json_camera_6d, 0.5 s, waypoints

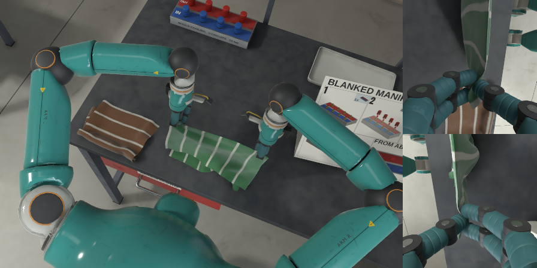R 167 42 1009, -8 52 85, 36 -78 50, 0, tips 0 -11 144, 12 -1 146, -12 -1 145. L -61 -43 1039, -8 52 85, -37 78 -51, 0, tips 0 11 144, 12 -1 146, -12 -3 146. Base. Camera 1119, 4 -43 -90
{"right": {"position": [0.167, 0.042, 1.009], "rotation": [-0.929, -0.348, 0.128, 0.363, -0.783, 0.505], "gripper": 0.000, "thumb": [0.000, -0.011, 0.144], "index": [0.012, -0.001, 0.146], "middle": [-0.012, -0.001, 0.145]}, "left": {"position": [-0.061, -0.043, 1.039], "rotation": [0.925, 0.359, -0.128, -0.372, 0.776, -0.509], "gripper": 0.000, "thumb": [0.000, 0.011, 0.144], "index": [0.012, -0.001, 0.146], "middle": [-0.012, -0.003, 0.146]}, "base": [0.000, 0.000, 0.000]}

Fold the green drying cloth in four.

{"right": {"position": [0.183, 0.020, 1.066], "rotation": [-0.929, -0.348, 0.127, 0.363, -0.789, 0.495], "gripper": 0.000, "thumb": [0.000, 0.016, 0.129], "index": [0.012, -0.021, 0.133], "middle": [-0.012, -0.020, 0.133]}, "left": {"position": [-0.045, -0.064, 1.096], "rotation": [0.925, 0.358, -0.126, -0.376, 0.822, -0.428], "gripper": 0.001, "thumb": [0.000, -0.016, 0.129], "index": [0.012, 0.021, 0.133], "middle": [-0.012, 0.018, 0.134]}, "base": [0.000, 0.000, 0.000]}
